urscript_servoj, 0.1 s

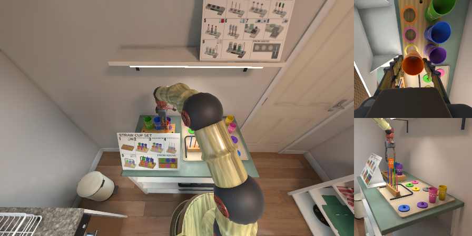R joints -26 22 25 75 -1 58 -61, 619 288 220, 0 -1 -100, 100 -4 0, 58. Torso joints 276. Base. Camera 58 196 916, 67 0 -75, 1 -100 0
servoj([-0.4581, 0.3911, 0.4363, 1.3004, -0.0116, 1.0178, -1.0664])
rq_move(143)
set_torso([0.276])
set_base([0.000, 0.000, 0.0000])

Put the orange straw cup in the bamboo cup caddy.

servoj([-0.5326, 0.4635, 0.4189, 1.2327, -0.0041, 1.0236, -0.9966])
rq_move(157)
